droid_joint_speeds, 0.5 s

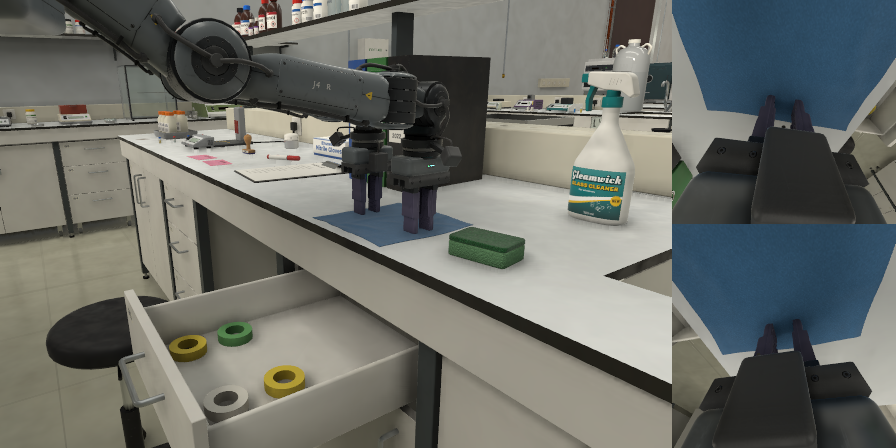R joints 45 -6 -8 41 -16 -86 -80, 645 -131 270, 0 0 -100, 96 26 0, 26. L joints 43 -12 -15 42 -26 -86 -30, 606 21 270, -1 0 -100, -96 -26 1, 26. Torso joints 556. Base. Camera 265 -859 505, 29 92 -28, 95 -30 -2

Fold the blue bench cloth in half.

[0.00, 0.00, -0.01, -0.02, 0.00, 0.02, 0.00, 0.83, -0.01, 0.01, -0.01, 0.00, 0.00, 0.01, 0.00, 0.83, 0.000, 0.000, 0.000, 0.000]
